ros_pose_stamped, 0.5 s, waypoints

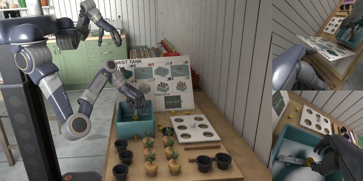R 442 -89 100, 1 -1 -100, 95 -31 1, 28, tips 15 25 124, 23 68 126, 6 68 125, -10 40 66, -22 39 60. L 300 226 361, 0 0 -100, -92 40 0, 96, tips 15 12 123, 21 -106 124, 4 -106 125, -13 -107 122, -28 -104 102. Base. Camera 477 -1002 560, -3 93 -37, 100 1 -6
right_pose: {position: {x: 0.4424, y: -0.0893, z: 0.0999}, orientation: {x: 0.809, y: 0.588, z: 0.001, w: 0.005}}
right_gripper: {position: 0.0279}
right_thumb: {thumb_x: 0.0148, thumb_y: 0.0252, thumb_z: 0.1244}
right_index: {index_x: 0.0235, index_y: 0.0678, index_z: 0.1255}
right_middle: {middle_x: 0.0064, middle_y: 0.0684, middle_z: 0.1251}
right_ring: {ring_x: -0.0097, ring_y: 0.0403, ring_z: 0.0657}
right_little: {little_x: -0.0215, little_y: 0.0390, little_z: 0.0596}
left_pose: {position: {x: 0.2998, y: 0.2264, z: 0.3615}, orientation: {x: 0.550, y: -0.835, z: 0.001, w: 0.001}}
left_gripper: {position: 0.0960}
left_thumb: {thumb_x: 0.0150, thumb_y: 0.0120, thumb_z: 0.1231}
left_index: {index_x: 0.0211, index_y: -0.1057, index_z: 0.1242}
left_middle: {middle_x: 0.0040, middle_y: -0.1062, middle_z: 0.1253}
left_ring: {ring_x: -0.0125, ring_y: -0.1069, ring_z: 0.1215}
left_little: {little_x: -0.0281, little_y: -0.1044, little_z: 0.1022}
base: {forward: 0.0000, left: 0.0000, turn_left: 0.000}

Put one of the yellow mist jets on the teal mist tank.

right_pose: {position: {x: 0.4655, y: -0.0786, z: 0.1302}, orientation: {x: 0.824, y: 0.565, z: -0.028, w: 0.014}}
right_gripper: {position: 0.0018}
right_thumb: {thumb_x: 0.0165, thumb_y: 0.0459, thumb_z: 0.1181}
right_index: {index_x: 0.0222, index_y: 0.0549, index_z: 0.1223}
right_middle: {middle_x: 0.0062, middle_y: 0.0576, middle_z: 0.1218}
right_ring: {ring_x: -0.0097, ring_y: 0.0403, ring_z: 0.0632}
right_little: {little_x: -0.0206, little_y: 0.0390, little_z: 0.0572}
left_pose: {position: {x: 0.3000, y: 0.2267, z: 0.3614}, orientation: {x: 0.550, y: -0.835, z: 0.000, w: 0.002}}
